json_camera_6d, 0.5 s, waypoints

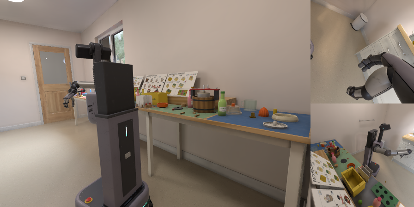R -716 23 1237, 4 99 14, -30 15 -94, 47, tips 13 9 104, 20 69 105, 6 69 105, -8 34 55. Base. Camera 998, -3 -99 -15
{"arm": {"position": [-0.716, 0.023, 1.237], "rotation": [0.955, 0.008, -0.297, -0.295, 0.146, -0.944], "gripper": 0.047, "thumb": [0.013, 0.009, 0.104], "index": [0.020, 0.069, 0.105], "middle": [0.006, 0.069, 0.105], "ring": [-0.008, 0.034, 0.055]}, "base": [0.000, 0.000, 0.000]}

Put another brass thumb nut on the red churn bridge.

{"arm": {"position": [-0.711, 0.151, 1.255], "rotation": [0.955, 0.008, -0.298, -0.296, 0.145, -0.944], "gripper": 0.047, "thumb": [0.013, 0.009, 0.104], "index": [0.020, 0.069, 0.105], "middle": [0.006, 0.069, 0.105], "ring": [-0.008, 0.034, 0.055]}, "base": [0.000, 0.000, 0.000]}
